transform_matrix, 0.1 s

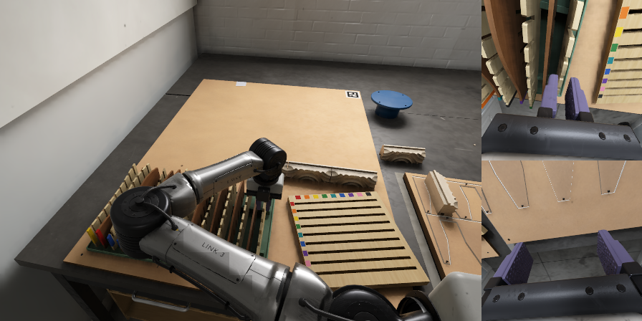R 379 -360 220, 0 0 -100, 0 -100 0, 94. L 406 402 150, 0 0 -100, 1 -100 0, 15. Camera -130 357 756, 75 16 -64, 20 -98 -1
right matrix: 1.000 0.000 0.001 0.379 0.000 -1.000 0.000 -0.360 0.001 0.000 -1.000 0.220; gripper: 0.094
left matrix: 1.000 0.012 -0.002 0.406 0.012 -1.000 0.002 0.402 -0.002 -0.002 -1.000 0.150; gripper: 0.015

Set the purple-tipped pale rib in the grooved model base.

right matrix: 1.000 0.000 0.000 0.379 0.000 -1.000 0.000 -0.360 0.000 0.000 -1.000 0.220
left matrix: 1.000 0.012 -0.001 0.406 0.012 -1.000 0.002 0.402 -0.001 -0.002 -1.000 0.146
